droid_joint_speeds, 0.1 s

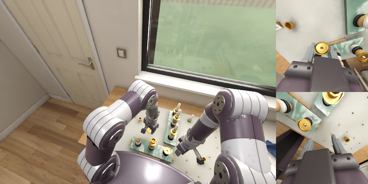R joints -7 18 40 123 -4 -1 -37, 290 -162 162, 0 0 -100, 74 -67 0, 63. L joints -23 26 52 86 1 16 -8, 376 55 119, 0 -1 -100, -50 -87 0, 47. Torso joints 806. Base. Camera 16 25 901, 64 22 -74, 32 -95 0

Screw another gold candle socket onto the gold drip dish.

[0.77, 0.15, 0.07, -0.21, -0.82, -0.01, -0.67, 0.32, 0.13, -0.83, 0.18, 0.84, 0.03, -0.19, -0.10, 0.60, 0.000, 0.000, 0.000, 0.00]
